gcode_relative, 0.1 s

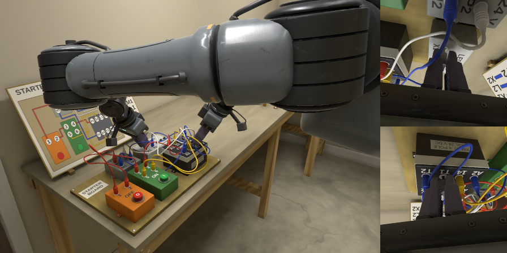R 462 -15 934, 44 25 -86, -50 86 0, 10. L 608 100 902, 9 -49 -87, 99 17 0, 10. Base. Camera -86 543 1353, 65 -62 -43, -69 -72 0

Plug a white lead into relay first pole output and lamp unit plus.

T1 G91 G1 X0.0 Y0.0 Z0.0 A0.0 B0.0 C0.0 S0.4
T2 G91 G1 X0.0 Y0.0 Z0.0 A0.0 B0.0 C0.0 S0.1
